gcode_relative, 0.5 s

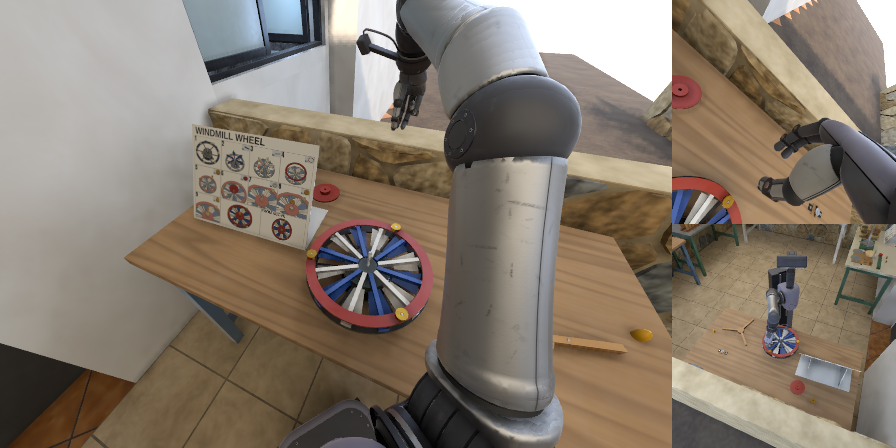R 527 -387 334, -14 23 -96, 52 -81 -27, 34, tips 13 16 104, 20 62 105, 5 63 105, -8 34 55. Base. Head -26 46. Camera 122 -38 540, 63 -30 -72, -43 -90 0

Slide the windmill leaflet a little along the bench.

G91 G1 X1.7 Y0.0 Z-0.6 A0.0 B0.0 C0.0 S34.0
M100 (base) 109.3 90.1 5.9
